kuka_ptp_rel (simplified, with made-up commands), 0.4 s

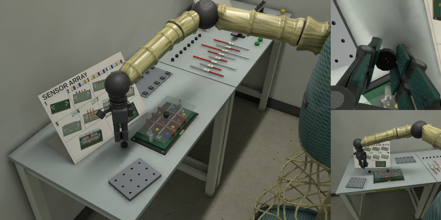R joints 96 12 74 74 100 76 -139, 852 94 115, 1 1 -100, 33 -94 0, 25. Torso joints 710. Camera 548 1049 1058, 11 -76 -64, -99 -15 1

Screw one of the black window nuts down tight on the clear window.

PTP_REL {A1 2.14, A2 8.89, A3 -0.55, A4 15.52, A5 -2.37, A6 -1.17, A7 -1.88}
GRIP(0.0)
